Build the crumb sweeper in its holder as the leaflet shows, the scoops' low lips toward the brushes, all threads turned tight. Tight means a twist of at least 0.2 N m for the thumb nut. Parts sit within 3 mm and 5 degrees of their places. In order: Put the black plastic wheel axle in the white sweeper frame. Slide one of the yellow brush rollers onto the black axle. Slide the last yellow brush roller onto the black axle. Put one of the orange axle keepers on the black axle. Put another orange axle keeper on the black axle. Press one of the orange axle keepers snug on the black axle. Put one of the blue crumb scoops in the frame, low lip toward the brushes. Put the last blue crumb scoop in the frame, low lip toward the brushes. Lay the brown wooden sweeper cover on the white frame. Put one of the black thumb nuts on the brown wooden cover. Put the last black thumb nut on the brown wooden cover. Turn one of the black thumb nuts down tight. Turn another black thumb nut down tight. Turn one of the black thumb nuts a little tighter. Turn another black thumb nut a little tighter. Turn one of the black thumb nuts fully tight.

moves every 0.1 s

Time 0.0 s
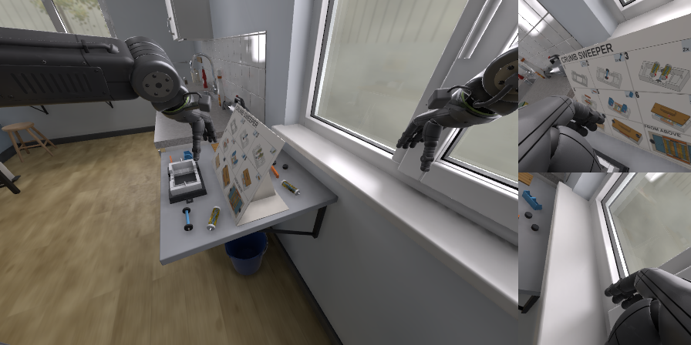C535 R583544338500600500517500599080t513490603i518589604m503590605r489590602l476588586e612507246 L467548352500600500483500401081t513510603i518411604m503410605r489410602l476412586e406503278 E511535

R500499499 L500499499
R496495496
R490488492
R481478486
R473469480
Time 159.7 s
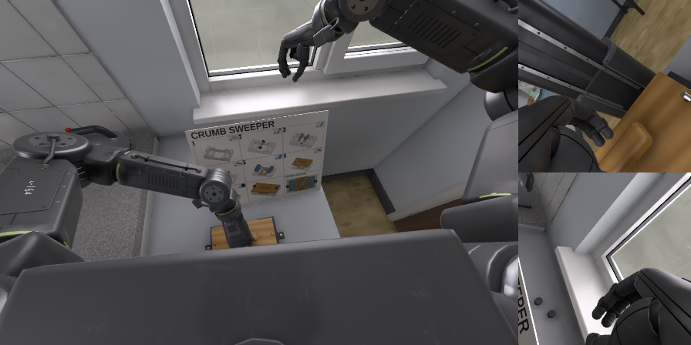C562 R519565355500600500428500569013t513526604i520552605m505553605r491534555l482533550e601539306 L490636272525597505481500598036t512485605i520437605m505436605r492466556l482467550e407570294 E495562

L500469498
L500461499
L500459499
L500460499e496477504
L500467499e498480504
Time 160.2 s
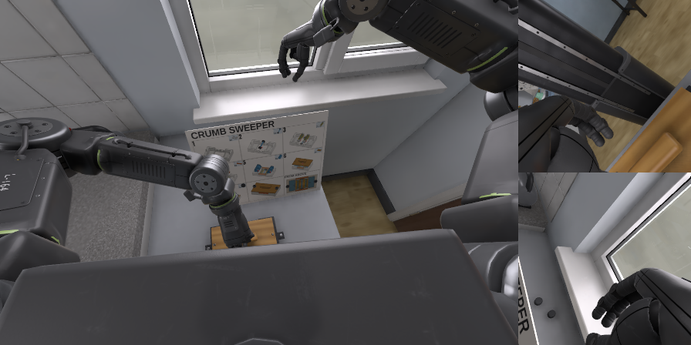C562 R519566355500600500428500569013t513526604i520552605m505553605r491534555l482533550e601539306 L490621272525597506481499598036t512485605i520437605m505436605r492466556l482467550e405563295 E495562

L500474499
L500483499
hold
L499496499
hold
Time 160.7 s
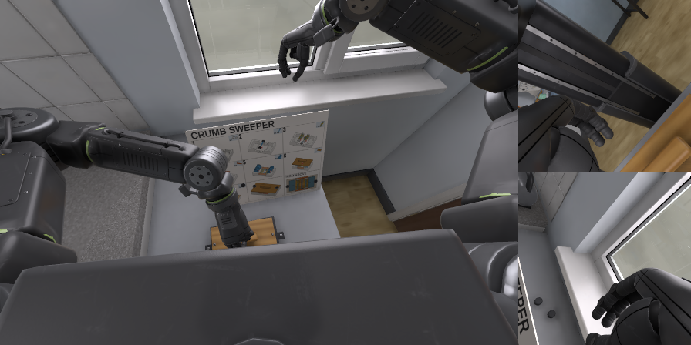C562 R519565355500600500428500569013t513526604i520552605m505553605r491534555l482533550e601539306 L490615272525597505481500598036t512485605i520437605m505436605r492466556l482467550e405558296 E495562

hold
hold
hold
B499497504
B498492512
B497485522
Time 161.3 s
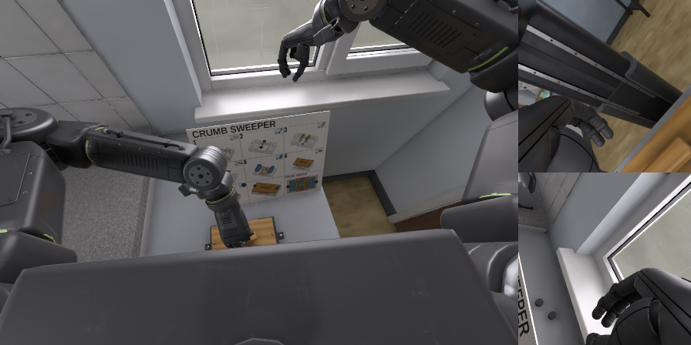C562 R520565355500600500428500569013t513526604i520552605m505553605r492534555l482533550e602539305 L490615272526597505481500598036t512485605i520437605m505436605r492466556l482467550e406558297 E495562

B496479531
B495473539
B494467547
B494462555
B493458562
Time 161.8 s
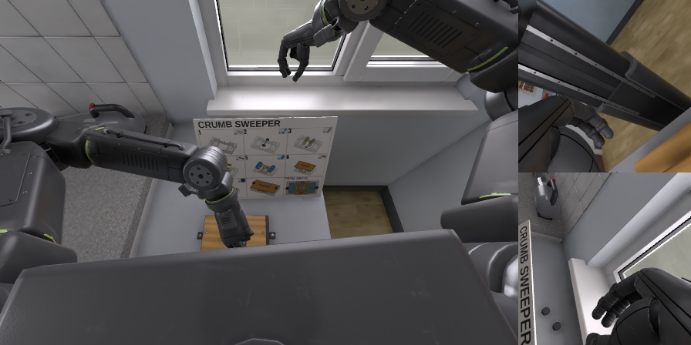C562 R520565355500600500428500569013t513526604i520552605m505553605r491534555l482533550e601539304 L490615272525597505481500598036t512485605i520437605m505436605r492466556l482467550e405558299 E495562

B493454567
B492450572
B492447577
B492445580
B492443582
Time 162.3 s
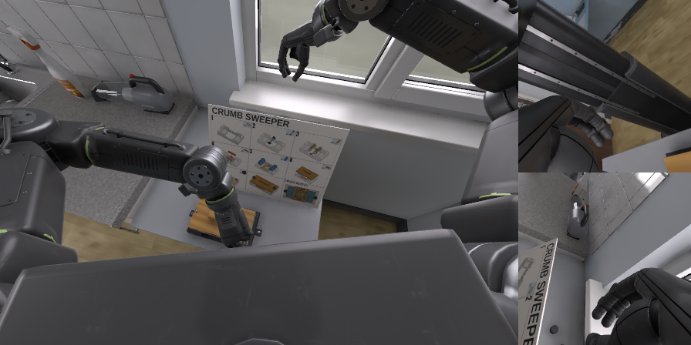C562 R519565356500600500428500569013t513526604i520552605m505553605r491534555l482533550e601539304 L490615272525597505481500598036t512485605i520437605m505436605r492466556l482467550e404558300 E495562

B491442584
B491442584
B492443583
B492444581
B492446579
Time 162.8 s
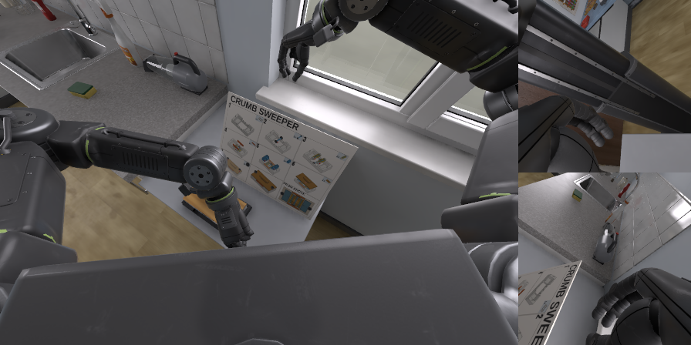C562 R519565356500600500428500569013t513526604i520552605m505553605r491534555l482533550e601539304 L489615272525597505481500598036t512485605i520437605m505436605r492466556l482467550e404558300 E495562

B492448575
B493451570
B493456564
B493460558
B494465551
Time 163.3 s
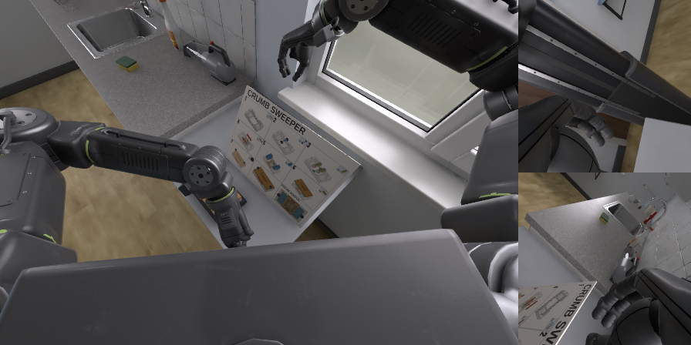C562 R519565356500600500428500569013t513526604i520552605m505553605r491534555l482533550e601539305 L489615272525597505481500598036t512485605i520437605m505436605r492466556l482467550e404558298 E495562

B495470543
B496477535
B496482526
B497488517
B499495508
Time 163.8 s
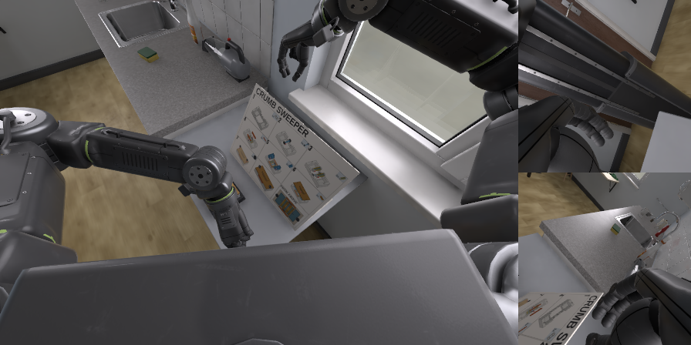C562 R519565355500600500428500569013t513526604i520552605m505553605r491534555l482533550e601539306 L489615272525597505481500598036t512485605i520437605m505436605r492466556l482467550e404558296 E495562

hold
hold
hold
hold
hold
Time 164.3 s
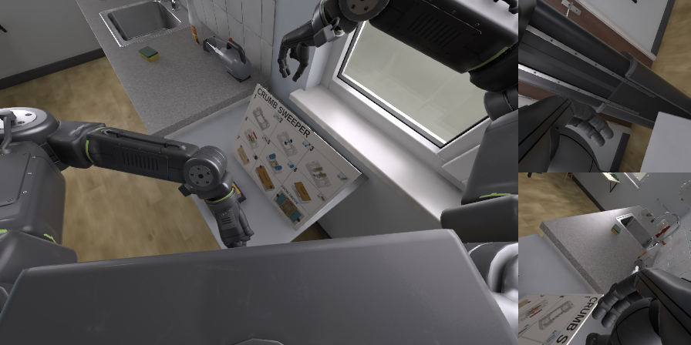C562 R519565355500600500428500569013t513526604i520552605m505553605r491534555l482533550e602539306 L490615272525597505481500598036t512485605i520437605m505436605r492466556l482467550e405558296 E495562

Rt500494500i500506500m500505500 L495497502500495501500
Rt500489500i500511500m500511500 L487495506500489501500
L477492511500480502500
L470490514499474502500
L465489517499470503500
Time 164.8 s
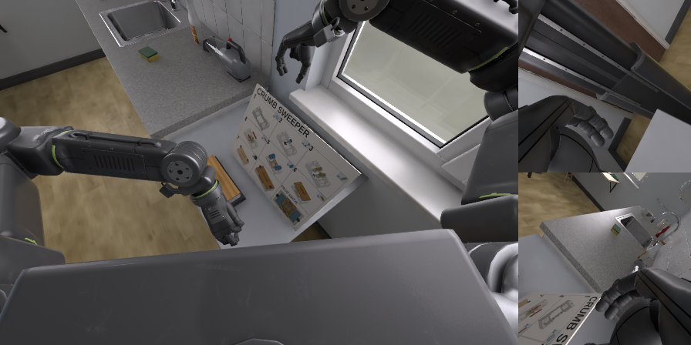C562 R519565355500600500428500569034t513516604i520563605m505563605r492534555l482533550e602539306 L482612276522597510460500591036t512485605i520437605m505436605r492466556l482467550e396556289 E495562

L463488519498468503500
L463488520498466503500
L463488520498466503500
L462488520498466503500
L462489521498466502500
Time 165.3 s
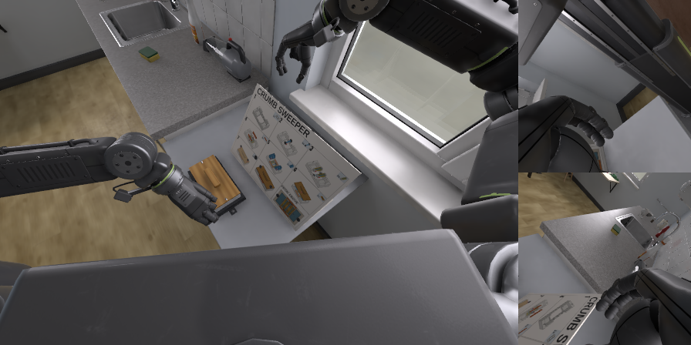C562 R519565355500600500428500569035t513515604i520563605m505564605r491534555l482533550e602539306 L466608284512598515422500562036t512485605i520437605m505436605r492466556l482467550e380551267 E495562

L462489521497466502500
L462489521497466502500
L462489521497466502500
L463490521497466502500
L463490521497466501500
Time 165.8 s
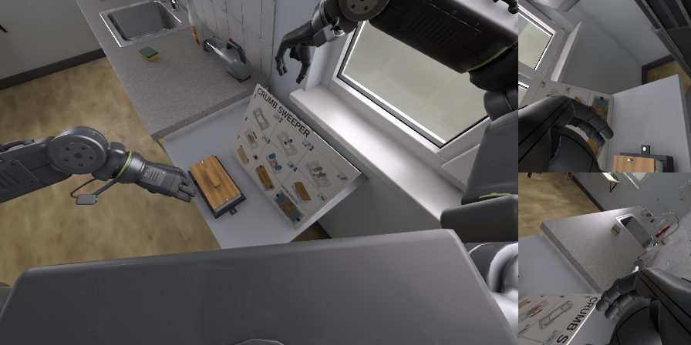C562 R519565356500600500428500569035t513515604i520563605m505564605r491534555l482533550e602539306 L450603293503599514402500518036t512485605i520437605m505436605r492466556l482467550e374548246 E495562

L462490521497466501500
L462491522497466500500
L462491522497466500500
L462492521497466500500
L462492521497465500500
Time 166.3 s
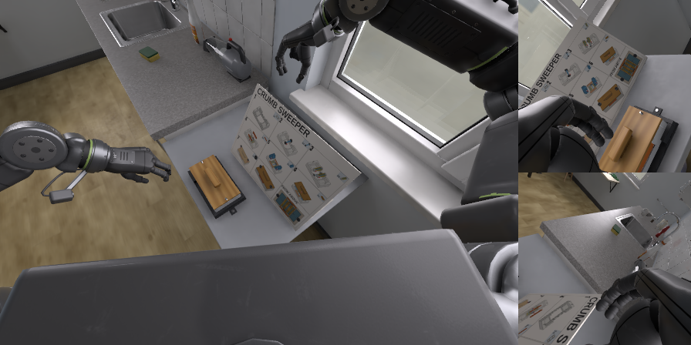C562 R519565356500600500428500569035t513515604i520563605m505564605r492534555l482533550e602539306 L434600302497600509405500470036t512485605i520437605m505436605r492466556l482467550e373547233 E495562

L462494521497466499500
L462495521497466499500
L462496522498466499500
L462497522498466499500
L461499521498466498500
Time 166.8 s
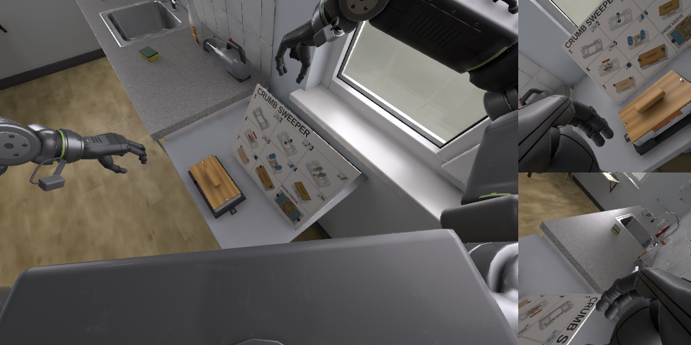C562 R519565356500600500428500569035t513515604i520563605m505564605r491534555l482533550e602539307 L418598311497600502430500428036t512485605i520437605m505436605r492466556l482467550e373546227 E495562

L462502521498466498500
L465506519499469498500
L470511517499472498500
L478515512500479499500
R501500500 L486518508500486500500
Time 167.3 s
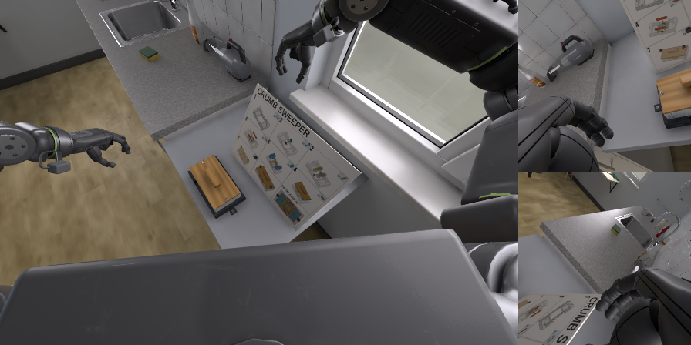C562 R519565356500600500428500569035t513515604i520563605m505564605r491534555l482533550e602539306 L404602318500600500464500407036t512485605i520437605m505436605r492466556l482467550e373546226 E495562

R504501508500498497500 L494514503
R507503519500495495500 L498507501
R509510532501491491500
R510518543502488490500
R507528549504485490500 L501500499500500500500
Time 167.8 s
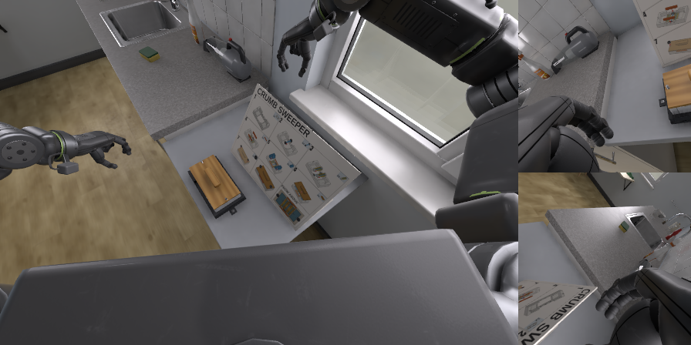C562 R522569367509600501421507561035t513515604i520563605m505564605r491534555l482533550e597540310 L403605319500600500467500406036t512485605i520437605m505436605r492466556l482467550e373546227 E495562

R504536551506483491500
R501543549508482493500
R498549545510481495500
R497553539511481497500e476527511
R496558533512482499500e478529508 Le500503501
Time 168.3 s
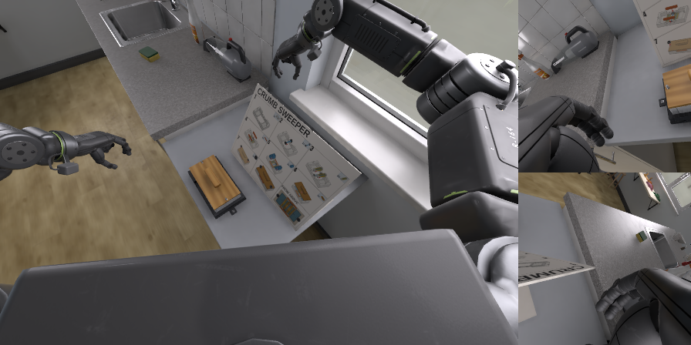C562 R521588386515598515409508540035t513515604i520563605m505564605r491534555l482533550e586548316 L403605319500600500467500406036t512485605i520437605m505436605r492466556l482467550e373546227 E495562

R497562526512484501500e484532504 L501499499
R499565519512486503500
R504566510512490504500
R508567502512493504500
R515566492512498503500
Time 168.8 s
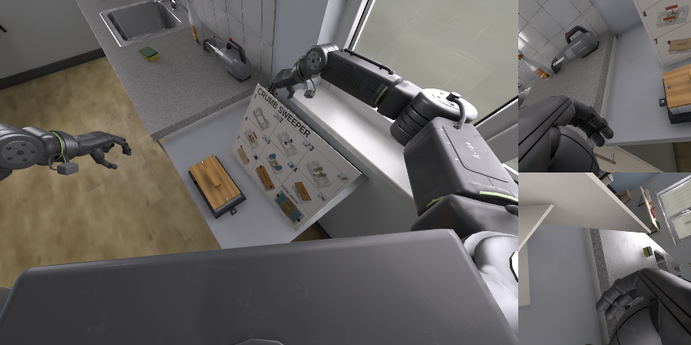C562 R522614393507595532403499525035t513515604i520563605m505564605r491534555l482533550e583562315 L403605319500600500467500406036t512485605i520437605m505436605r492466556l482467550e374547227 E495562

R521564484512502502500
R528559477511507501500
R530552473510510500500e530520475
R523535478507508500500
hold
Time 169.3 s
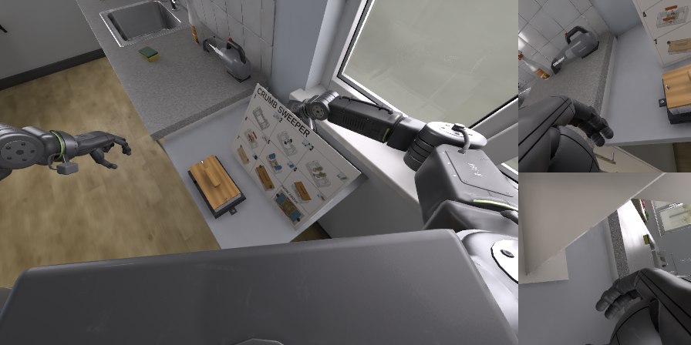C562 R532635386510589544406494534035t513515604i520563605m505564605r491534555l482533550e593573306 L403605319500600500467500406036t512485605i520437605m505436605r492466556l482467550e373547227 E495562

R504506494
R501501498500501500500
hold
hold
hold
hold
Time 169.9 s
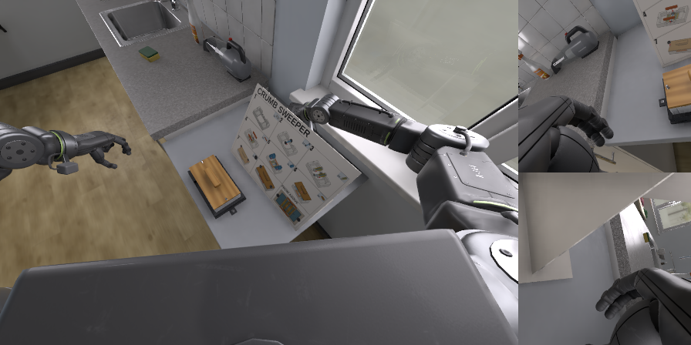C562 R532636385511589544406494535035t513515604i520563605m505564605r491534555l482533550e595574305 L403605319500600500467500406036t512485605i520437605m505436605r492466556l482467550e373547227 E495562

hold
hold
L501499499
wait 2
R514512487502507498500
R528525476504513497500
R539532467506519495500
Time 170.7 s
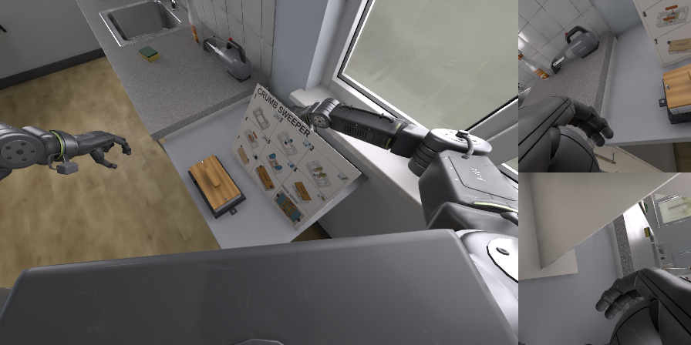C562 R536639383515588544409496540035t513515604i520563605m505564605r492534555l482533550e597576302 L403605319500600500467500406036t512485605i520437605m505436605r492466556l482467550e374547227 E495562

R543530466506521494500
R541525469505521494500
R537521474504520494500
R528517480503516495500
R520514486502512496500
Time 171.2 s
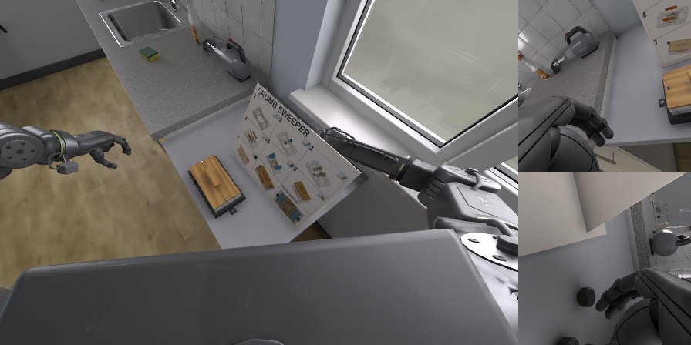C562 R552650371534584543423498564035t513515604i520563605m505564605r491534555l482533550e604586288 L403605319500600500467500406036t512485605i520437605m505436605r492466556l482467550e373547227 E495562

R512509491
hold
hold
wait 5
R500499500
hold
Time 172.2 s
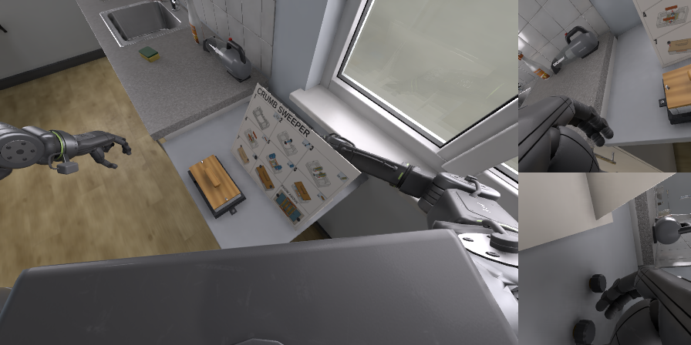C562 R555652369538583542427500568035t513515604i520563605m505564605r492534555l482533550e605588286 L403605319500600500467500406036t512485605i520437605m505436605r492466556l482467550e373547227 E495562

hold
R500500499
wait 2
R502503500499500500500
R504507501
R505510503
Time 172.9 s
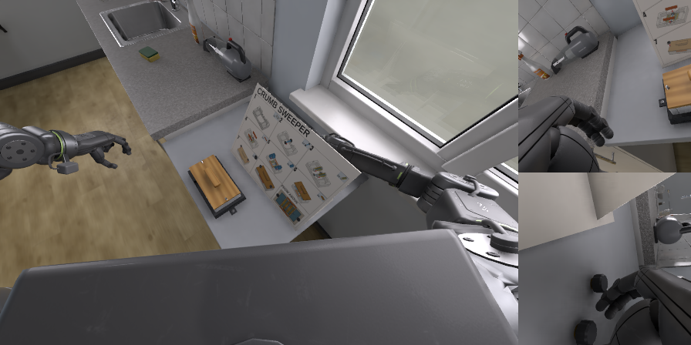C562 R555653370538583541427500568035t513515604i520563605m505564605r492534555l482533550e604588286 L403605319500600500467500406036t512485605i520437605m505436605r492466556l482467550e373547227 E495562

R505510503
R504508503
R503505502
R502503501
hold
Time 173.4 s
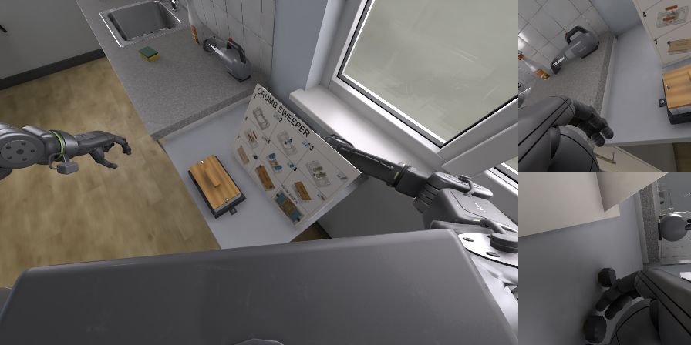C562 R557656371538583541427500568035t513515604i520563605m505564605r492534555l482533550e603589287 L403605319500600500467500406036t512485605i520437605m505436605r492466556l482467550e373547227 E495562

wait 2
Rt500503500i500498500m500498500
Rt500505500i500496500m500496500
Rm500496500
Rt500504500i500496500m500496500
Rt500503500i500496500m500496500
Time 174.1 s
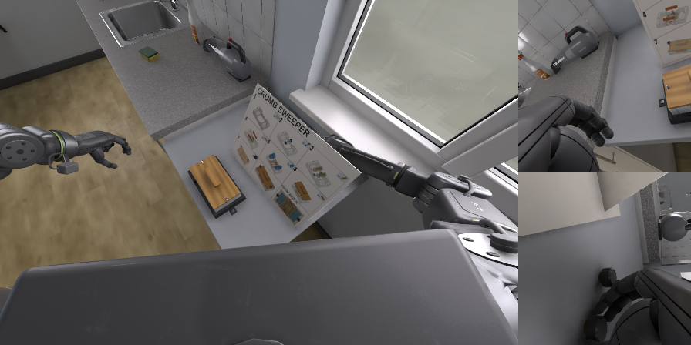C562 R557656371538583541427500568027t513520604i520559605m505560605r491534555l482533550e603590287 L403605319500600500467500406036t512485605i520437605m505436605r492466556l482467550e373547227 E495562

Rt500503500i500496500m500496500
Rt500503500i500496500m500496500
Rt500501500i500496500m500496500
Rt500498500i500498500m500501500
Rt500504499m500499499
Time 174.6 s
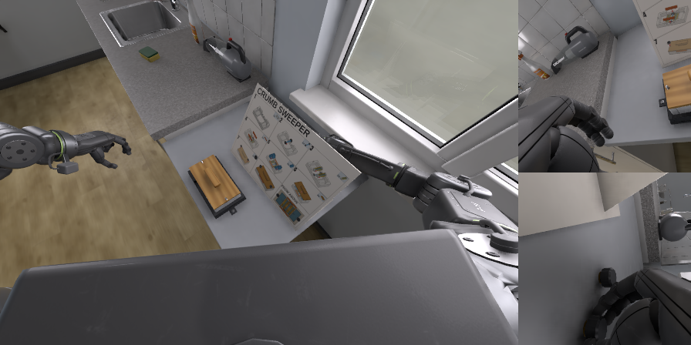C562 R557656371538583541427500568022t513520604i520555605m505556605r492534555l482533550e603590287 L403605319500600500467500406036t512485605i520437605m505436605r492466556l482467550e373547227 E495562

Rt501510498i499498499m500497499r500500498l500500498
Rt501514497i499497499m500495498l501500498
R501499499t501511497r500500497
R500497499t500511497i500494498m500494498l501501498
R500493499r500500498
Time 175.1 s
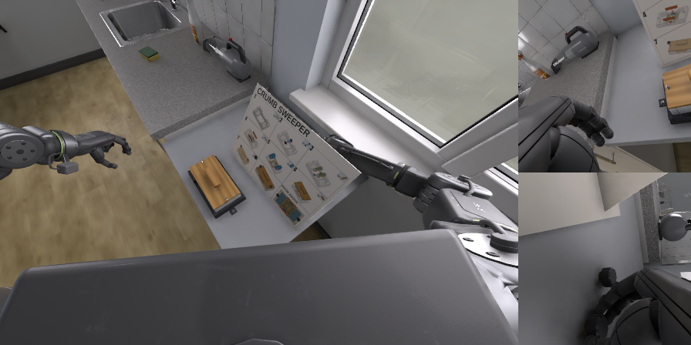C562 R557656371538583541427500568019t513524604i520556605m506556605r492534553l482533548e603589287 L403605319500600500467500406036t512485605i520437605m505436605r492466556l482467550e373547227 E495562

R500490499r500500498l500500498
R501489499t501510498r500500498l500500498
R501492499
Ri499495499r500500498l500500498
hold
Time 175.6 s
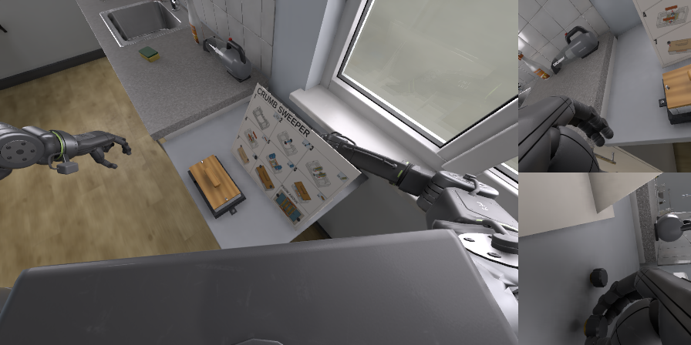C562 R556653371538583541427500568019t513523604i520555605m506555605r492534550l482534545e604588287 L403605319500600500467500406036t512485605i520437605m505436605r492466556l482467550e373547227 E495562

hold
R499498499499497501500r500501498l500501499
R498497499498493502500
R496495499496487503500
R494493499495482505500
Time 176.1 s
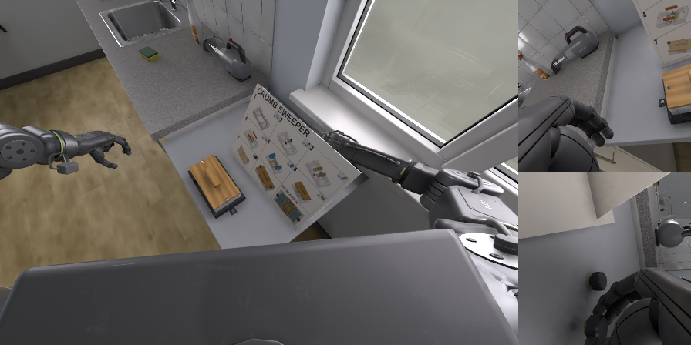C562 R556652371534584541422501563019t513523604i520555605m506555605r492535548l482535543e605586288 L403605319500600500467500406036t512485605i520437605m505436605r492466556l482467550e373547227 E495562

R491487499494479506500
R490479499493479506500
R486463498493481505500
R484448497493484504500
R481437496494488503500
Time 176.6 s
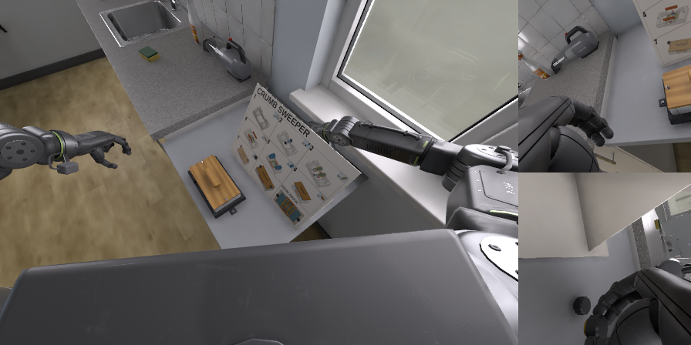C562 R550642371517590541408500539019t513523604i520555605m506555605r492535548l482535543e609572294 L403605319500600500467500406036t512485605i520437605m505436605r492466556l482467550e373547227 E495562

R481432494495492501500
R480431494496495501500t502511497m499494498r500501499l500501499
R480430494496498500500
R479431495496499500500e498474510
R477431496495500500500e494475513
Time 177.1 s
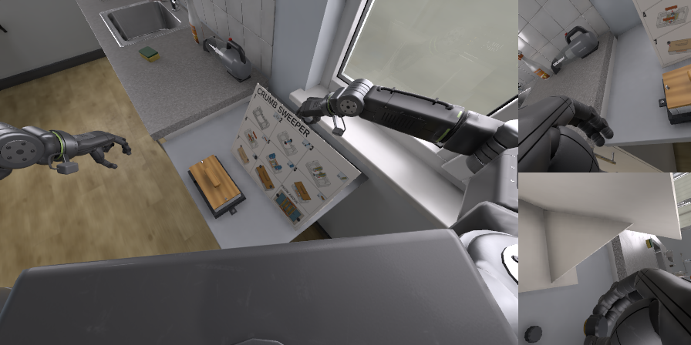C562 R542615369513592537405501533019t514523604i520555605m505555605r492536547l482536543e611560296 L403605319500600500467500406036t512485605i520437605m505436605r492466556l482467550e373547227 E495562

R473433497494501501500e489473518
R470435498492502501500e483476522
R464438499491504501500e477476526
R458442500491505501500
R450451498494506501500
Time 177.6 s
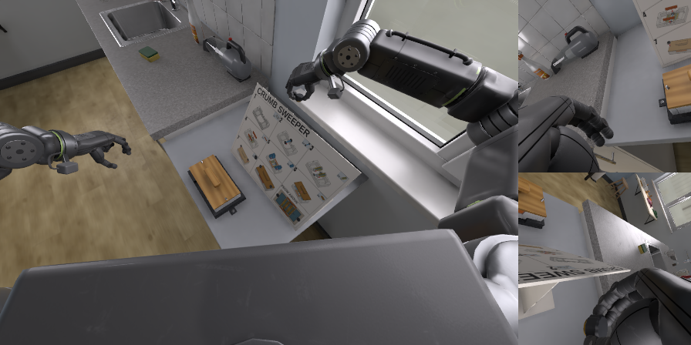C562 R529589368513596526407503536019t514523604i520555605m505555605r492536547l482536542e604550305 L403604319500600500467500406036t512485605i520437605m505436605r492466556l482467550e373547227 E495562

R444458496497505500500
R439466494501505499500
R436472493504505498500
R433477491507505498500 L501499499
R432482490508505497500e443483523
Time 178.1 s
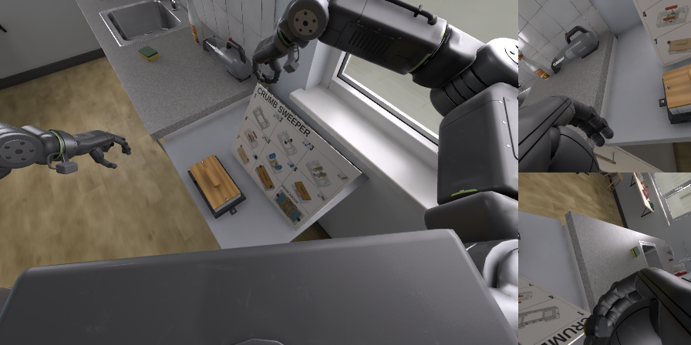C562 R504574366517595525410505543019t514523604i520555605m505555605r492536547l482536542e585542316 L403604319500600500467500406036t512485605i520437605m505436605r492466556l482467550e373547227 E495562

R431488488509504497500t500511497e442484519
R431495487510504497500e438480515
R433506485510503497500e439482510
R436516483509502497500e438490507
R442529481508501498500
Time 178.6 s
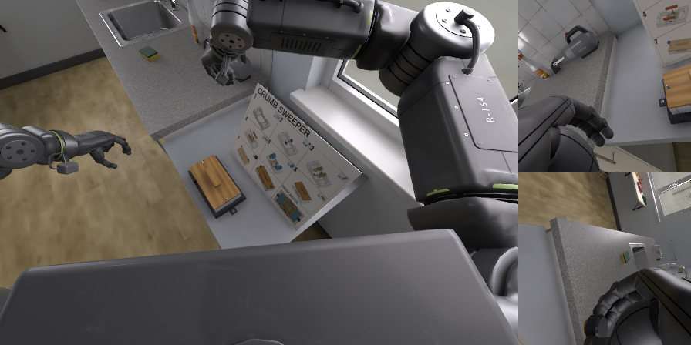C562 R476574361523590535413504548019t513523604i520555605m505555605r492536547l482536542e561535322 L403605319500600500467500406036t512485605i520437605m505436605r492466556l482467550e374547227 E495562

R449540480507500499500
R458550479506499499500
R465556479505499500500
R472561479504498500500e469533497
R477564479503497501500e475536496
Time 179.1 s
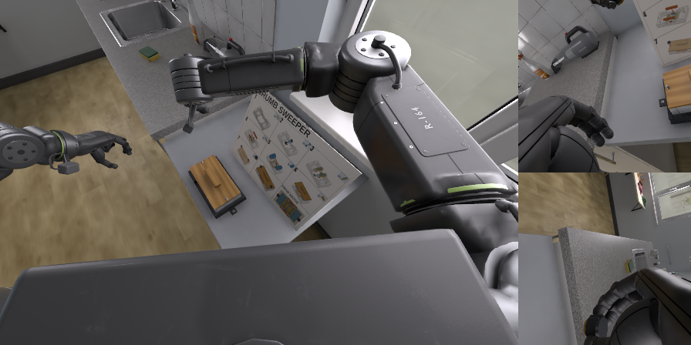C562 R458594353525587543413501549019t513523604i520555605m505555605r492536547l482536542e543545322 L404605319500600500467500406036t512485605i520437605m505436605r492466556l482467550e374547227 E495562

R480566479502496501500e479549493
R482566480502496501500e483565488
R482566480502497501500e485574481
R484565481502497501500e486576474
R486561482502496501500e488569471
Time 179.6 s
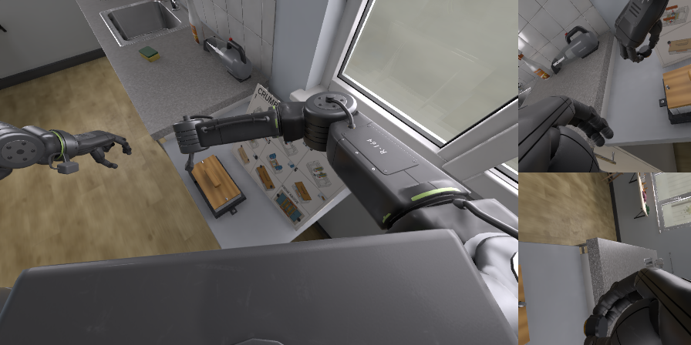C562 R450620345522586546411499545019t513523604i520555605m505555605r492536547l482536542e535569317 L404605319500600500467500406036t512485605i520437605m505436605r492466556l482467550e374547227 E495562

R490554484502496501500t499511497e492559470
R494544488502496501500e495546474
R497532492502497501500e497531481
R499520495
hold
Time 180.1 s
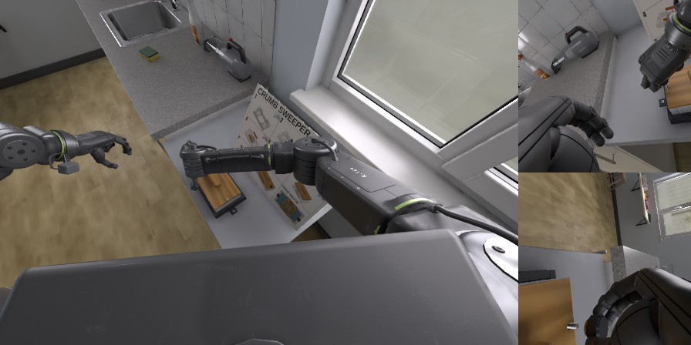C562 R446637341519585549409498540019t512524604i520555605m505555605r492536547l482536542e533587307 L404605319500600500467500406036t512485605i520437605m505436605r492466556l482467550e374547227 E495562

hold
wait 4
R502499499
hold
R502499499
R502499499t502511497
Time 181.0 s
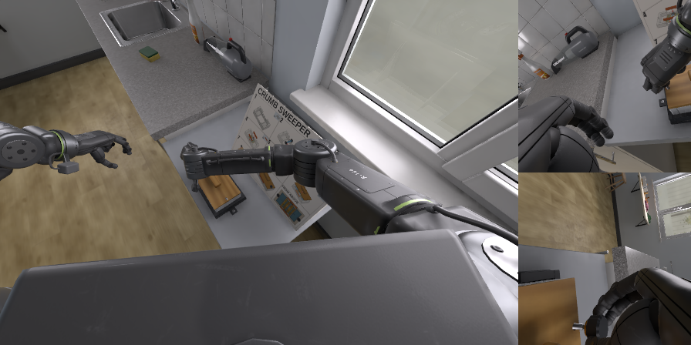C562 R446638341519585549408497540019t512524604i520555605m505555605r492536547l482536542e534587307 L404605319500600500467500406036t512485605i520437605m505436605r492466556l482467550e374547227 E495562

hold
hold
hold
R501500498500499501500
R501501498499499502500
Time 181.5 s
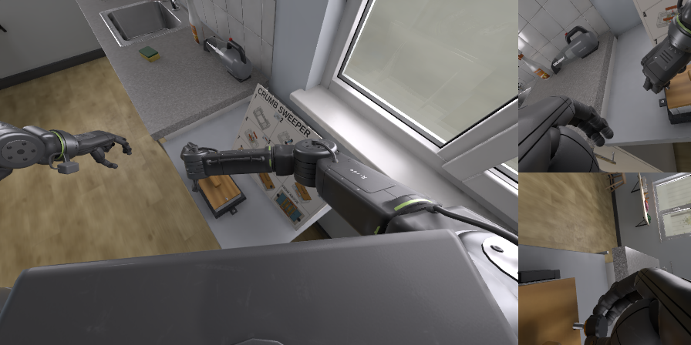C562 R446638341518585549408497540019t513523604i520555605m505555605r492536547l482536542e534587307 L404605319500600500467500406036t512485605i520437605m505436605r492466556l482467550e374547227 E495562

R501503498
R501504499
R501505499
R501505499
R501505499
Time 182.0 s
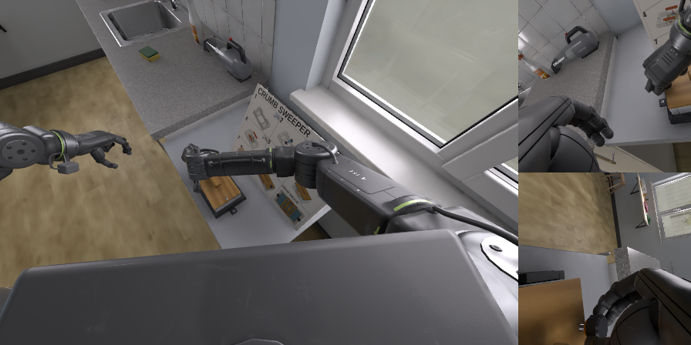C562 R446640341517586548408496539019t513523604i520555605m505555605r492536547l482536542e534588307 L404605319500600500467500406036t512485605i520437605m505436605r492466556l482467550e374547227 E495562

R501505499
R501505499
R501504499
hold
R501499499
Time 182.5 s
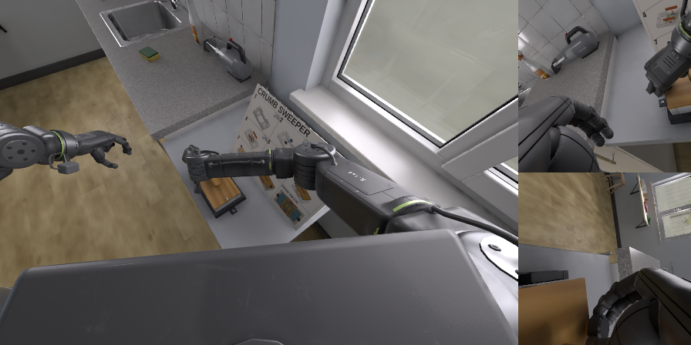C562 R446642341517586548408496539019t512524604i520555605m505555605r492536547l482536542e534589306 L404605319500600500467500406036t512485605i520437605m505436605r492466556l482467550e374547228 E495562

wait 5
Rt501506498i499496499m500497499
Rt500501500i500499500m500499500
Rt500499500i500501500m500501500
Rt500499500i500502500m500502500
Rt500498500i500503500m500502500
Rt500498500i500503500m500503500
Rt500496500i500504500m500504500r500500501l500499502
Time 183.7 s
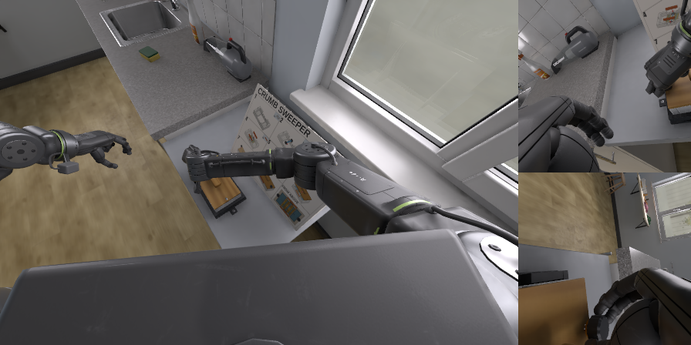C562 R446642341517586548408496539025t512521604i520558605m505558605r492536547l482536542e534589306 L404605319500600500467500406036t512485605i520437605m505436605r492466556l482467550e374547227 E495562

Ri500504500m500504500r500499503l500499503
Rt501497500r500497504l500499503
Rr500499505l501498504
Rl500500503
Rt500499500r500500503
